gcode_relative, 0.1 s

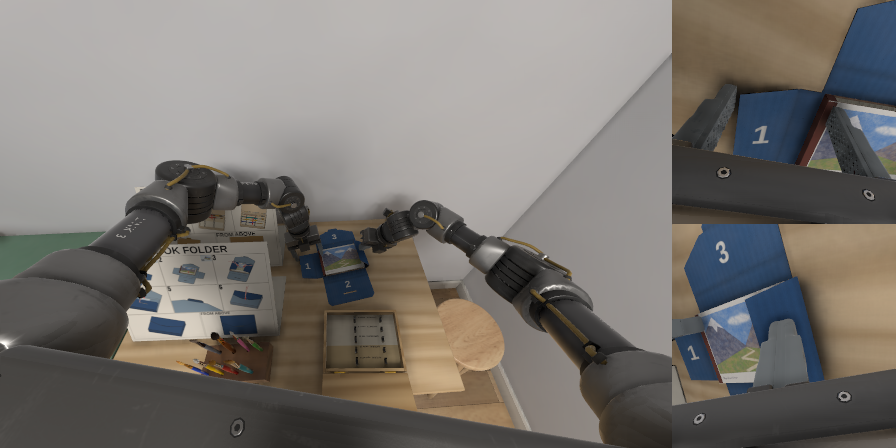R 598 -22 831, 19 47 -86, 26 -87 -42, 0. L 559 169 801, -3 -13 -99, 37 -92 11, 80. Base. Camera 125 10 1503, 64 9 -76, 13 -99 0

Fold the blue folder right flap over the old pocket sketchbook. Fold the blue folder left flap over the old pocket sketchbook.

T1 G91 G1 X-4.0 Y8.5 Z-4.7 A0.1 B-1.1 C-0.2 S0.0
T2 G91 G1 X0.0 Y0.0 Z0.0 A0.0 B0.0 C0.0 S80.2
